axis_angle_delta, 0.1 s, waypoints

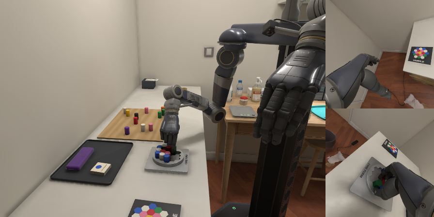R 419 -214 48, 1 1 -100, 72 70 2, 19, tips 15 23 124, 15 71 125, 6 44 67, -10 41 60, -21 39 55. L 559 240 353, 0 0 -100, -100 0 0, 96, tips 15 12 123, 21 -106 124, 4 -106 125, -13 -107 122, -28 -104 102. Base. Camera 957 401 522, -58 -74 -34, -79 62 -1

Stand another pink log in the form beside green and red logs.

right position: 0.0 0.0 0.3; gripper: 1.9; thumb: 0.0 0.0 0.0; index: 0.0 0.0 0.0; middle: 0.0 0.0 0.6; ring: 0.0 0.0 0.5; little: 0.0 0.1 0.2
left position: 0.0 -0.1 0.0; rotation: 0.31 -0.95 0.01 0.1
base: 0.0 0.0 0.1
